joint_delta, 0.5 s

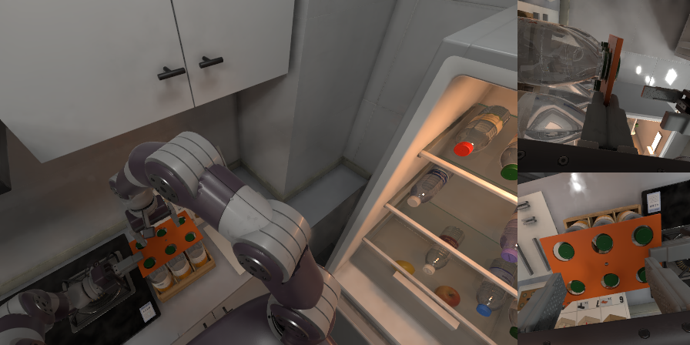R joints -23 28 24 81 -1 47 22, 471 -16 1136, 1 -1 -100, -2 100 -1, 94. L joints 14 81 26 49 -100 -97 -66, 497 76 1025, 4 -100 4, 0 4 100, 4. Torso joints 883. Base. Head -36 46. Camera 8 -46 1760, 56 -41 -72, -59 -81 0

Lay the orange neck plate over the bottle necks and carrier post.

R500501500499500501500501 L500500501499494513495496 B500500500 E501500
